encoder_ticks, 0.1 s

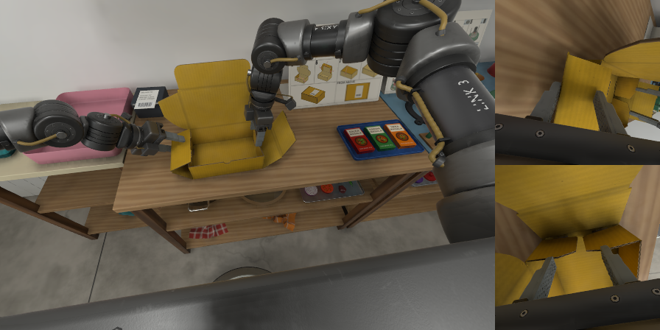R joints 101 13 -111 83 -68 14 67, 576 -104 86, 1 9 -100, -100 -7 -1, 67. L joints 87 47 -105 106 -29 -4 -26, 579 164 77, 35 -61 -71, 3 -75 66, 50. Torso joints 685. Base. Head -8 55. Camera 120 -10 570, 57 -8 -82, -14 -99 0
3193,2196,788,2997,1275,2204,2815,67,3039,2586,850,3260,1718,2005,1749,50,685,0,0,2048,1956,2674

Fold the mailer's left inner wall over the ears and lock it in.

3188,2194,785,2989,1277,2207,2810,67,3043,2578,850,3261,1711,1992,1755,50,685,0,0,2048,1956,2674
